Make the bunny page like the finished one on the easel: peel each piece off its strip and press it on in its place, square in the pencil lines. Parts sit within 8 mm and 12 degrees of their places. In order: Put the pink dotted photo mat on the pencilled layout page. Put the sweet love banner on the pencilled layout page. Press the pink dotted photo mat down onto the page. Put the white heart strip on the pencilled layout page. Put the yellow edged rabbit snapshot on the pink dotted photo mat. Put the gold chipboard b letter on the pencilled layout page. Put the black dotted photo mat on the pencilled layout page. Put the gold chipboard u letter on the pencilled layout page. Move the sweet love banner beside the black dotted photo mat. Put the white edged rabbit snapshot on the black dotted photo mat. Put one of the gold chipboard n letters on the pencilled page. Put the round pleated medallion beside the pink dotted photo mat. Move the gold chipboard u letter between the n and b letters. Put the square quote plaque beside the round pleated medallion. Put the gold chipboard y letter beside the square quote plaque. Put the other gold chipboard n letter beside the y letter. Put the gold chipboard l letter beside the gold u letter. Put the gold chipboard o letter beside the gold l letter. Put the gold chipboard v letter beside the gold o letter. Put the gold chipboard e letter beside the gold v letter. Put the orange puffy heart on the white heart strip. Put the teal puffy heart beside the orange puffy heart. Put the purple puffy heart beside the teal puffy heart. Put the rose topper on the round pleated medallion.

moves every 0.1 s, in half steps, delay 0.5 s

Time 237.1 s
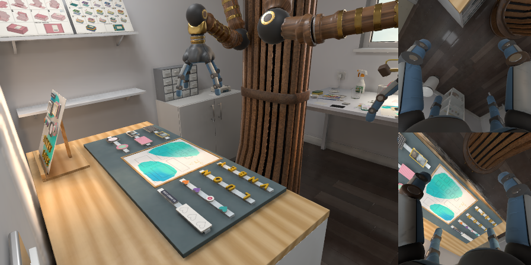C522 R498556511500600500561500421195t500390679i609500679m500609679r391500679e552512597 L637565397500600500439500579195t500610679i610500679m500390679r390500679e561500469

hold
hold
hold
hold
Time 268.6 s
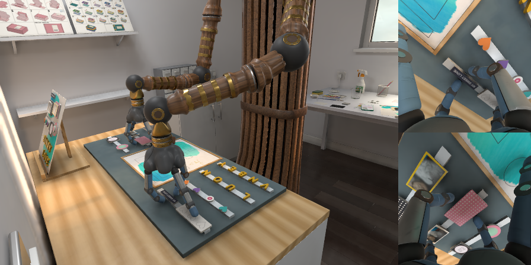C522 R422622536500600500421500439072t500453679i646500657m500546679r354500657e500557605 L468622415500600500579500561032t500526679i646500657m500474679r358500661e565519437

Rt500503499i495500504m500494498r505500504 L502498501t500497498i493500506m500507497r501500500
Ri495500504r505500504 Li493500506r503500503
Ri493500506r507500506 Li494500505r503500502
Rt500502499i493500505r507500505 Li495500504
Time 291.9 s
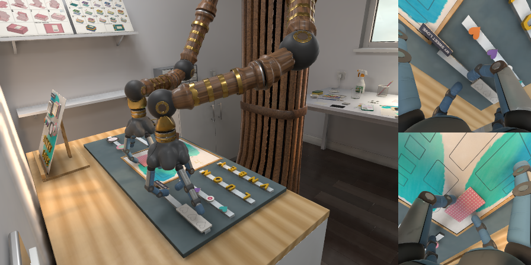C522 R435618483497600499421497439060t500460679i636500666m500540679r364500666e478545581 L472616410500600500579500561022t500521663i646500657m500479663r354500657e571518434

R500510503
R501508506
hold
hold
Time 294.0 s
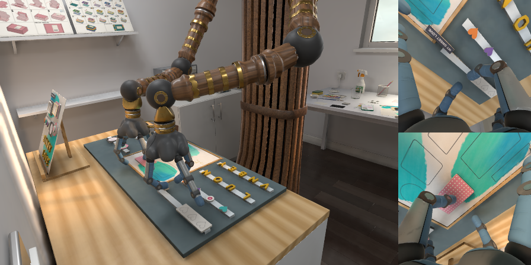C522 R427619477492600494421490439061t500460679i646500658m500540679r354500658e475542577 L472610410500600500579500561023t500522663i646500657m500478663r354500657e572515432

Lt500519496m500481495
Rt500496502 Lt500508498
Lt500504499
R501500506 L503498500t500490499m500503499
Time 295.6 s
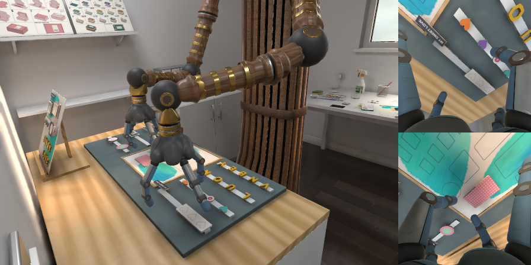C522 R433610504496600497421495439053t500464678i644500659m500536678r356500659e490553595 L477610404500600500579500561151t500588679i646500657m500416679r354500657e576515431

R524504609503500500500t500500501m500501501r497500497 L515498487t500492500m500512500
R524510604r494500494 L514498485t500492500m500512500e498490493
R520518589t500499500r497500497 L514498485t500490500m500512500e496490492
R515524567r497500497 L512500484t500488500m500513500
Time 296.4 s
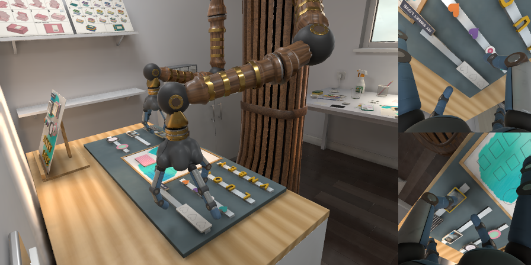C522 R443613550500600499421499439052t500464679i646500658m500536679r360500663e527559608 L483610395500600500579500561100t500566679i646500657m500446679r354500657e579514429

Rr497500497 L511506489t500487500m500506500
L512508491t500488500m500504500
L510510493t500489500
L508514493t500499499i497500502m500506498r502500501
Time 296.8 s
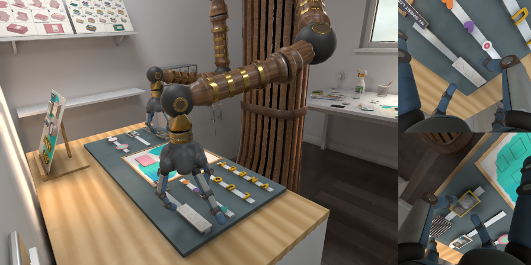C522 R443616553500600500421500439053t500463679i646500658m500536679r357500660e531559609 L485611392500600500579500561072t500552679i646500657m500460679r354500657e580513429

L505516496t500499500i500500501m500501500r501500500
L503514500t500499500m500501500
Lt500496499i498500502m500501499r499500499
Lt500499500i501500500m500499500r495500495
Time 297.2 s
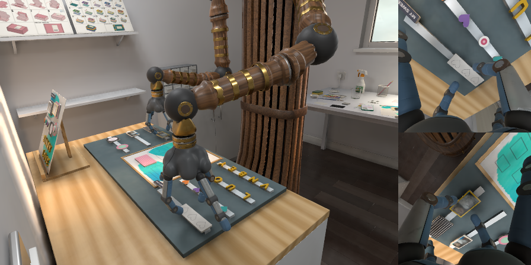C522 R443616553500600500421500439053t500463679i646500658m500536679r354500658e531559609 L488613389500600500579500561049t500536679i646500657m500467679r354500657e580514429

Lt500499500m500501500
Lt500499500i497500503m500502500r497500497
Li493500506r499500499
L500498503t500499501i501500499m500498501r494500495
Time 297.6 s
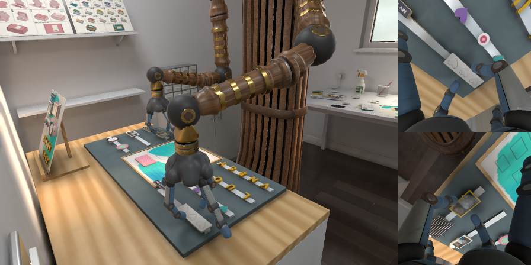C522 R443616553500600500421500439053t500463679i646500658m500536679r354500657e531559609 L488616388500600500579500561044t500533678i644500659m500469678r360500663e579515430

Li503500497
Lr492500493
Lr497500497
R500500503
R500510503 L502508504r499500499
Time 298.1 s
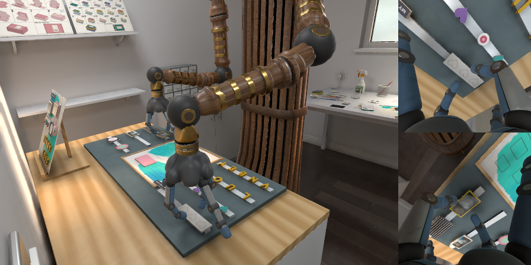C522 R443616553500600500421500439053t500463679i646500658m500536679r354500657e531559609 L488616388500600500579500561042t500533678i641500662m500471678r361500664e580515430

R500520503498500499500 L503520502r497500497
R500524503 L502522504500502500500
R500520503 L502518501
R502512501 L500510503
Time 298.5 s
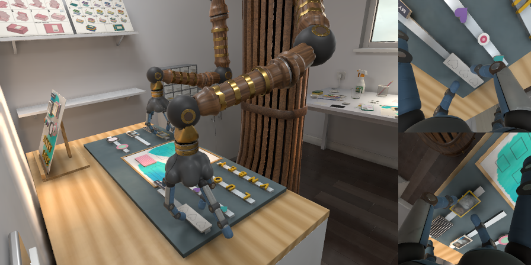C522 R443616553500600500421500439053t500463679i646500658m500536679r354500657e531559609 L488616388500600500579500561044t500532679i645500658m500468679r355500659e580515430

R500504503
L500496503
Rt500501500m500498500 Lt500497500m500502500r497500497
Rt500505500m500494500 Lt500494500m500505500
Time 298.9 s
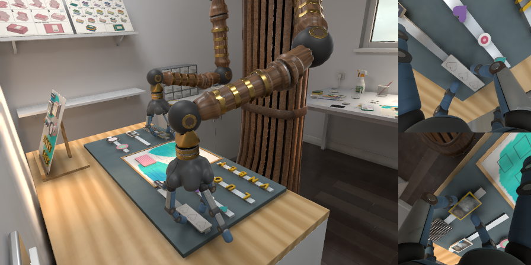C522 R443621553500600500421500439053t500463679i646500658m500536679r354500657e531559609 L488621388500600500579500561044t500532679i646500658m500468679r357500660e578516431

Lt500494500
Rt500505500m500494500 Lt500494500m500505500r497500497
Rt500505500m500495500 Lt500498499
Rt500502499i499500501m500496498r502500501 Lt500496498i497500502m500504498r498500498
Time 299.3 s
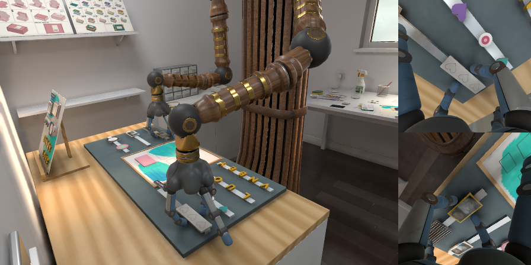C522 R443621553500600500421500439052t500464679i646500658m500535679r354500657e531559609 L489621388500600500579500561042t500531679i646500658m500469679r357500660e578516431

Ri495500505m500495497r506500505 Li494500505r500500499
R502496501i493500505r506500505 L500494503i494500505r501500501
R502490501i494500505m500496498 L500488503
R500484503t500503499i495500504m500498499r505500504 L500482503i495500504r499500499e497490490
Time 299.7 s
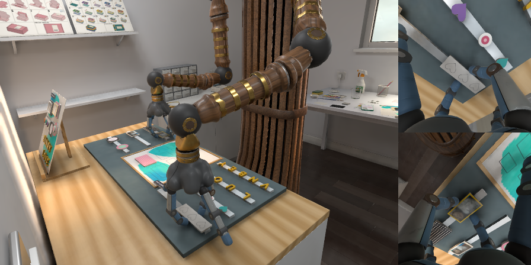C522 R443621553500600500421500439042t500468680i646500658m500531680r354500657e531559609 L489621388500600500579500561035t500527680i645500658m500473680r358500661e578516431

R500480503i496500503r505500504 L502478504i495500504
R500480503 L502478501
R500484503 L502482501r502500502
R500490503i499500501m500497499r502500501 L500488503
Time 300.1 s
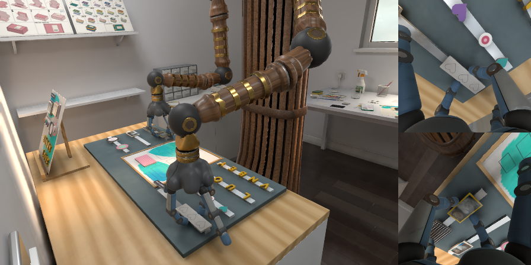C522 R443620553500600500421500439042t500467679i639500663m500529679r360500662e531559609 L488621388500600500579500561034t500527679i640500663m500473679r361500663e578516431

hold
Lr500500499
hold
Lr500500499
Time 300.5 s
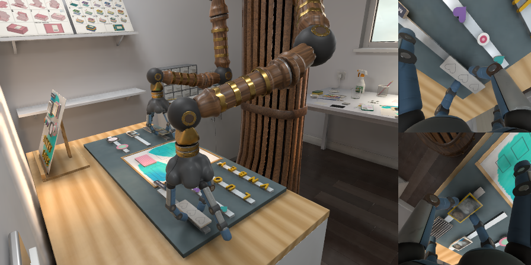C522 R444616553500600500421500439043t500468679i635500666m500530679r365500666e531559609 L489616388500600500579500561034t500527679i635500666m500473679r361500664e580515429

Lr503500502
hold
R499500504
hold
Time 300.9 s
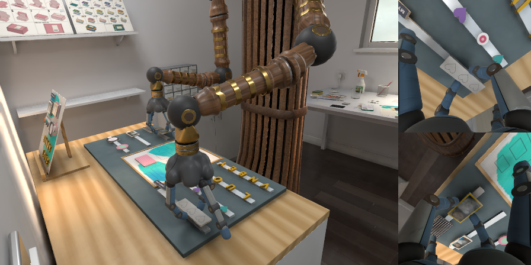C522 R443616553500600500421500439043t500468679i635500667m500530679r366500667e530559609 L488616388500600500579500561034t500527679i635500667m500473679r363500664e580514429

hold
hold
L500482510
L497470520
L491470548
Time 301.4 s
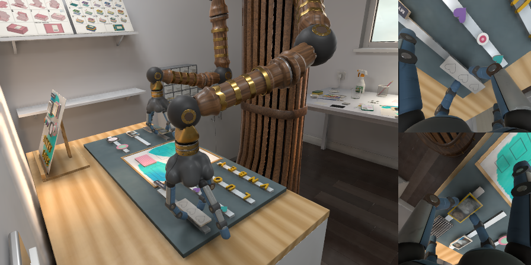C522 R443616553500600500421500439043t500468679i635500667m500530679r366500667e530559609 L488616388500600500579500561034t500527679i635500667m500473679r365500666e580514429

L483480578e505510506
L480490595e501516511
L479494600e497520518
L479496603e493522520
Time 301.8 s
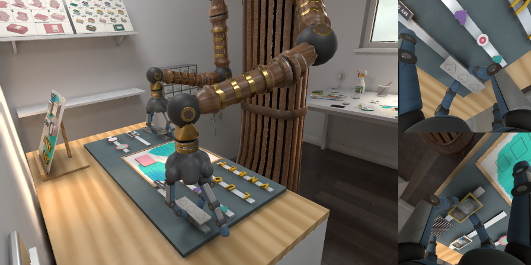C522 R443616553500600500421500439043t500468679i635500667m500530679r366500667e530559609 L488613390500600500579500561034t500527679i635500667m500473679r366500666e581514429

L479498600e488520519
L481500601e484522521
L479498600e481520521
L479498603e477520523
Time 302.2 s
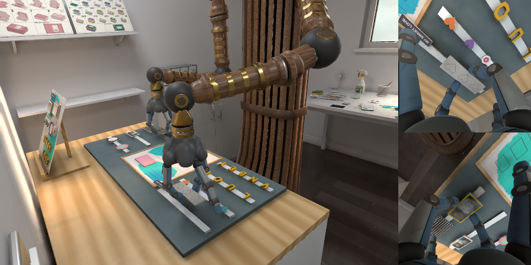C522 R443616553500600500421500439043t500468679i635500667m500530679r366500667e530559609 L484611409500600500579500561034t500527679i635500667m500472679r366500666e584518431

L478498601e475520523
L479500603e471520525
L479500600e469520527
L479502600e468518528
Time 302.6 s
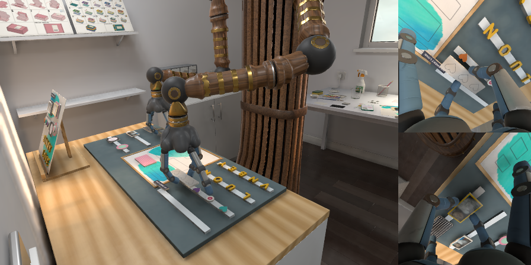C522 R443616553500600500421500439043t500468679i635500667m500530679r366500667e530559609 L479610433500600500579500561034t500527679i635500667m500472679r366500666e582523436

L480506598e465518529
L484512586e468518528
L486520570e472516527
L492520544
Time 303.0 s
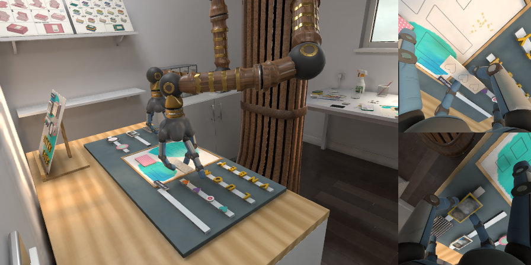C522 R443616553500600500421500439043t500468679i635500667m500530679r366500667e530559609 L474611454500600500579500561034t500527679i635500667m500472679r366500666e577527441

L499516522
L501510506
hold
L503498500
